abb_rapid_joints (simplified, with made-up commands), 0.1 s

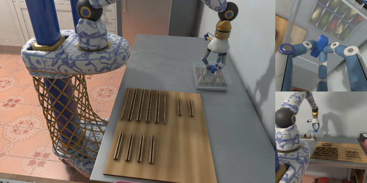R joints 3 51 -3 73 2 55 -5, 632 -49 136, 0 -1 -100, 100 -1 0, 12, tips 0 -19 146, 7 9 142, -7 9 142. Torso joints 579. Base. Camera 370 -941 629, -8 80 -60, 99 11 2
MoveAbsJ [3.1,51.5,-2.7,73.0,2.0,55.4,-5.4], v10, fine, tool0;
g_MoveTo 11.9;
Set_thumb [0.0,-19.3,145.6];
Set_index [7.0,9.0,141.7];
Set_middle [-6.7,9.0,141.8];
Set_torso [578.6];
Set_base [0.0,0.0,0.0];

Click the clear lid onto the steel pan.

MoveAbsJ [-1.7,54.1,-2.5,67.8,2.2,58.0,-0.2], v300, fine, tool0;
g_MoveTo 0.0;
Set_thumb [0.0,1.5,135.2];
Set_index [-5.7,-3.9,130.9];
Set_middle [5.9,-3.9,131.1];
Set_base [0.0,-0.1,0.0];
